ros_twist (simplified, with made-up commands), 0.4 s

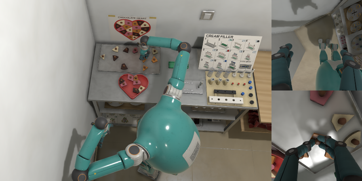R 438 -521 839, 0 -2 -100, -20 -98 1, 6, tips 0 -12 145, 12 10 146, -12 12 146. L 309 208 1023, 0 0 -100, 0 -100 0, 126, tips 0 75 145, 12 -74 147, -12 -74 147. Base. Camera -99 534 2661, 22 -38 -90, -86 -51 0

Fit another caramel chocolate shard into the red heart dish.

right_twist: {linear: {x: -0.024, y: 0.082, z: 0.077}, angular: {x: -0.01, y: 0.02, z: 0.79}}
right_gripper: {position: 0.000}
right_thumb: {thumb_x: 0.000, thumb_y: 0.000, thumb_z: 0.000}
right_index: {index_x: 0.000, index_y: 0.000, index_z: 0.000}
right_middle: {middle_x: 0.000, middle_y: 0.000, middle_z: 0.000}
left_twist: {linear: {x: 0.000, y: 0.000, z: 0.000}, angular: {x: 0.00, y: 0.00, z: 0.00}}
left_gripper: {position: 0.126}
left_thumb: {thumb_x: 0.000, thumb_y: 0.000, thumb_z: 0.000}
left_index: {index_x: 0.000, index_y: 0.000, index_z: 0.000}
left_middle: {middle_x: 0.000, middle_y: 0.000, middle_z: 0.000}
cmd_vel: {linear: {x: 0.000, y: 0.000}, angular: {z: 0.000}}
